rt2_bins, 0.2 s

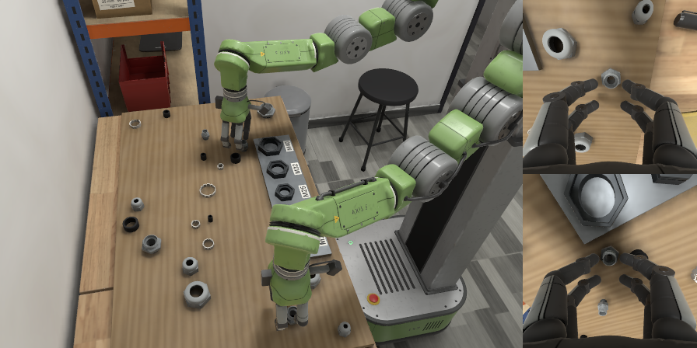R 598 -92 45, 0 0 -100, 42 91 0, 29, tips 18 -23 147, 18 22 146, -18 22 146, -18 -22 146. L 580 423 64, 0 -1 -100, 5 100 -1, 34, tips 18 25 147, 18 -25 147, -18 -25 146, -18 25 147. Base. Camera 707 789 832, -14 -68 -72, -98 19 1

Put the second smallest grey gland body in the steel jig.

0 128 128 127 128 128 128 231 128 136 128 128 119 128 128 119 128 128 137 128 128 128 128 128 128 128 187 128 128 128 128 128 128 128 128 128 128 128 128 128 128 128
